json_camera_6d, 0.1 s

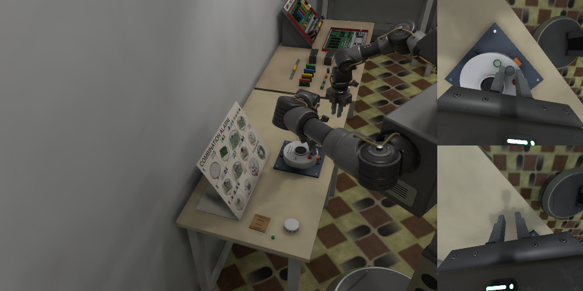R 550 -151 1828, 9 76 65, 60 48 -64, 22. L 411 21 1708, 29 69 66, 21 62 -75, 23. Base. Camera 1227, -9 -76 -65
{"right": {"position": [0.550, -0.151, 1.828], "rotation": [0.793, -0.446, 0.415, 0.603, 0.477, -0.639], "gripper": 0.022}, "left": {"position": [0.411, 0.021, 1.708], "rotation": [0.933, -0.358, -0.034, 0.212, 0.624, -0.752], "gripper": 0.023}, "base": [0.000, 0.000, 0.000]}

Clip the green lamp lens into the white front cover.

{"right": {"position": [0.550, -0.151, 1.828], "rotation": [0.793, -0.446, 0.415, 0.603, 0.478, -0.639], "gripper": 0.022}, "left": {"position": [0.401, 0.015, 1.685], "rotation": [0.935, -0.353, -0.029, 0.210, 0.621, -0.755], "gripper": 0.023}, "base": [0.000, 0.000, 0.000]}
